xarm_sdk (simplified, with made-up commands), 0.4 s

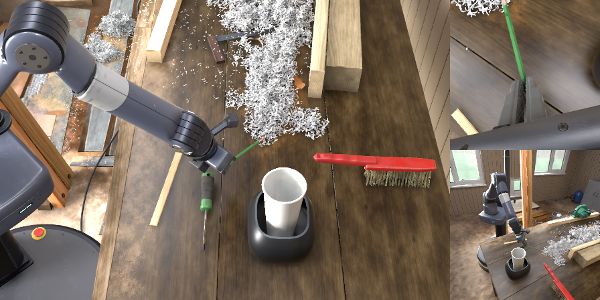R 389 487 75, -3 46 -89, 100 7 1, 6. Camera 1046 -87 1165, -48 42 -77, 69 73 -3
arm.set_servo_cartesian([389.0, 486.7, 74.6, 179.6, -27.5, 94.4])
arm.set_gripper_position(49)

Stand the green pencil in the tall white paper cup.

arm.set_servo_cartesian([379.9, 473.0, 98.9, 179.8, -17.6, 108.2])
arm.set_gripper_position(1)
